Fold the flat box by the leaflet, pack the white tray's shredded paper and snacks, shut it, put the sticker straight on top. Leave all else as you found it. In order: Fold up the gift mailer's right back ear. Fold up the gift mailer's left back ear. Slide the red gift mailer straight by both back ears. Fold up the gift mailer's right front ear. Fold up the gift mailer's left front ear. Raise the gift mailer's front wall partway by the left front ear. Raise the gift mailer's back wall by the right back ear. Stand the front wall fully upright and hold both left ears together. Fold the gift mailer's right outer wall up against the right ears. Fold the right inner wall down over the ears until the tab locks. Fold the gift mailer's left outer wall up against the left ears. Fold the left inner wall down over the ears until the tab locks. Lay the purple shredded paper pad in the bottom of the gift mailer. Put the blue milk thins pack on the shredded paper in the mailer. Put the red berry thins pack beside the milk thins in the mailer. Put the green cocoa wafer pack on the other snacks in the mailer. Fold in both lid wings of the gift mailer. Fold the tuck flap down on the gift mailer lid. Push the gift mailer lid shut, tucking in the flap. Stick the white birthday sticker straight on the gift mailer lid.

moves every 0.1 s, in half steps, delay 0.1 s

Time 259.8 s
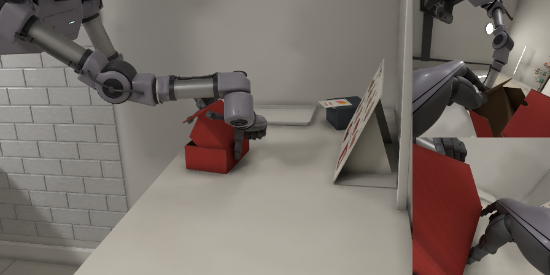C520 R516636605492594533541473587064t515493625i525600626m505543574r489540566l473538559e436579582 L490613628525512404535592521000t515462624i521448626m505455562r488457555l472460551e416607701

L511520498482500527500t501500500i500499500
L511520495496490529500t501501500
R494502502i500499500 L507518496504482528500i500500499
R494502502 L502516496507476524500t501501500i500502499
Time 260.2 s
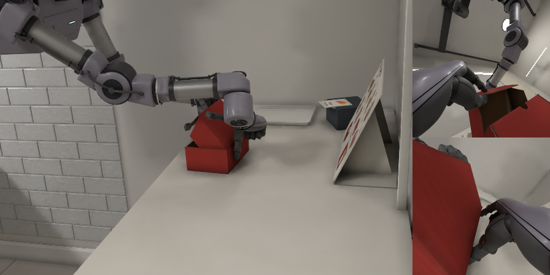C520 R516637606492594533541473587064t515493625i525600626m505543574r489540566l473538559e436579582 L492617628526509404517598514000t514464624i521443627m505455562r488457555l472460551e417607699

R494502502 L502512499507474517500t501502500i500501499
R494502502 L503512498505476511500t501507500i500498498m500501503r500501503l500501502
R494502502 L505512497506480508500t501511499i500495496m500501506r500503506l500501504
R494502502 L504510499506484508500t502515499i501493495r500502507l500501504
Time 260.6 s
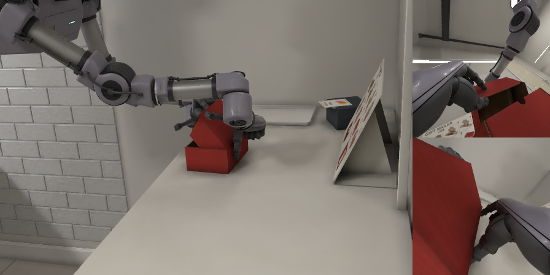C520 R515637606492594533541473587064t515493625i525600626m505543574r489540566l473538559e435580582 L493619627540516410504598519009t514470624i522435627m505456564r488458557l472461552e406609700

L503508501508488512500t501515499i501491496m500500506r500502506l500501505
R497502502 L500508500509490518500t500508501i501491498m500500506r500500504l500501504
Ri500498500 L497502499515490526500t499501501m500500505r500500503l500501503
L493500500521490532500t499496501i500496501m500500503r500500502
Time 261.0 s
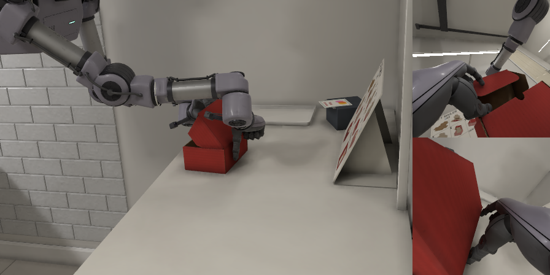C520 R515637606492594533541473587064t515493625i525600626m505543574r489540566l473538559e435581582 L494621628545526415491596525028t515484624i523423623m505457572r489460564l473462558e400610700

L489500502526488536500i500502503l500500501
L491498504528488534500i500504503m500500501
L495498503517492522500
L499500503508496509500i499504500
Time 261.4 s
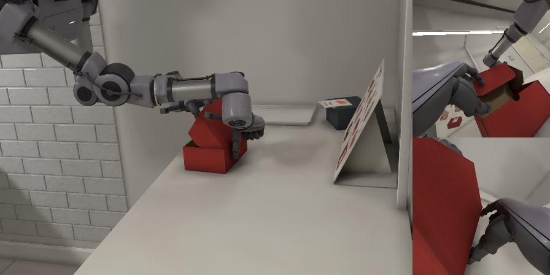C520 R515637606492594533541473587064t515493625i525600625m505543574r489540566l473538559e435581582 L492622629542552426466585540025t515480625i523424626m505457574r489460566l473462559e387610695

Ri500499501 Lt501493499i500506499m500500499
R498500501 Lt501486497i499513497m500500497r500500497l500500497
Lt500501500i500501500m500500501r500500501l500501500
Lm500500501r500500501l500500501
